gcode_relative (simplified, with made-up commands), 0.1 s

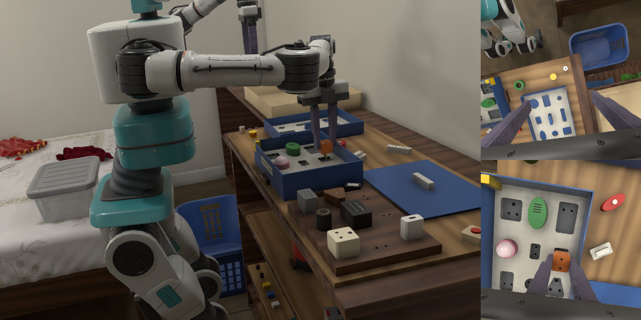R 488 -28 92, 0 0 -100, 100 8 0, 33. L 369 392 290, 0 0 -100, 0 100 0, 128. Base. Camera 132 -1187 510, 10 93 -35, 99 -14 -10

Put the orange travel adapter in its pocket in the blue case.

T1 G91 G1 X0.3 Y0.2 Z-0.6 A0.0 B0.0 C0.0 S23.2
